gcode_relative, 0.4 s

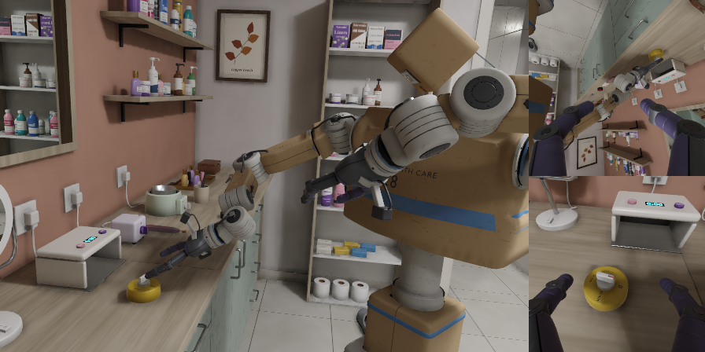R 533 -414 82, 67 -54 -50, -63 -78 0, 110, tips 0 -64 146, 0 63 147. L 407 22 345, -13 -79 -60, 97 -22 7, 58, tips 0 38 146, 0 -37 147. Camera 919 487 524, -61 -77 -21, -79 61 5

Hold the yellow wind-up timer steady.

T1 G91 G1 X-10.2 Y27.4 Z-3.6 A-0.2 B-0.3 C-0.4 S109.5
T2 G91 G1 X0.1 Y0.5 Z0.0 A0.0 B0.0 C0.0 S58.3
